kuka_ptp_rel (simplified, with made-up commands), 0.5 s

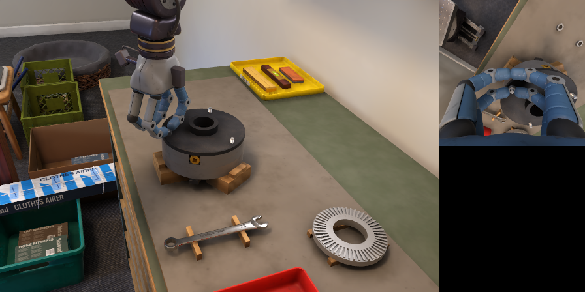R joints -27 17 110 1 53 -12, 742 224 103, -1 0 -100, 78 62 0, 0, tips 19 -8 130, 18 5 130, -18 12 131, -18 -12 131. Torso joints 293. Base. Camera 617 -377 483, 31 77 -56, 94 -35 4

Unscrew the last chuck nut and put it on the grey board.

PTP_REL {A1 1.57, A2 -1.52, A3 2.16, A4 -0.09, A5 -0.64, A6 -61.03}
